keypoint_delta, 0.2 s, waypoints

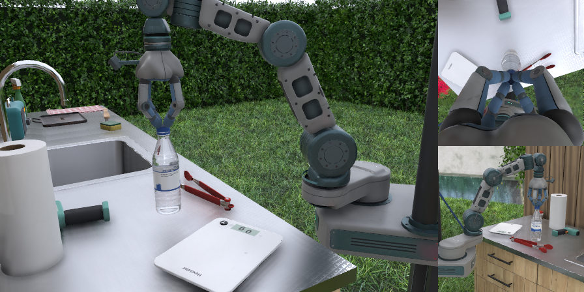R -137 175 846, -1 100 0, 63 0 78, 13, tips 0 -16 156, 16 0 155, 0 16 155, -16 0 155. Camera 404, -1 27 96, 100 3 0

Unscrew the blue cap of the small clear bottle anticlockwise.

R497510501516500506488500493t500506498i490500495m500489495r511500495
